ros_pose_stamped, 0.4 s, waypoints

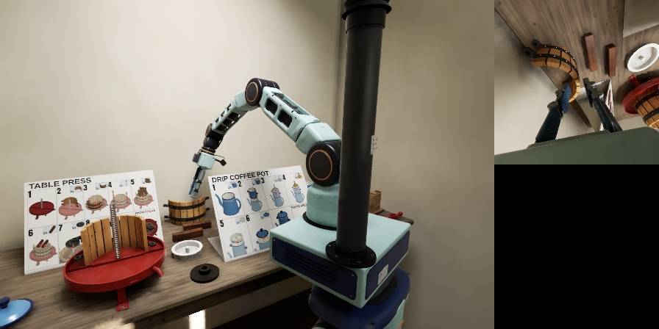R 690 8 152, 13 36 -92, -93 36 1, 34. Base. Camera -274 579 481, 72 -67 -19, -68 -73 -1
pose: {position: {x: 0.6904, y: 0.0080, z: 0.1522}, orientation: {x: -0.553, y: 0.810, z: 0.113, w: 0.160}}
gripper: {position: 0.0336}
base: {forward: 0.0000, left: 0.0000, turn_left: 0.000}

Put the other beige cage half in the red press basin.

pose: {position: {x: 0.6958, y: 0.0273, z: 0.1018}, orientation: {x: -0.553, y: 0.809, z: 0.109, w: 0.163}}
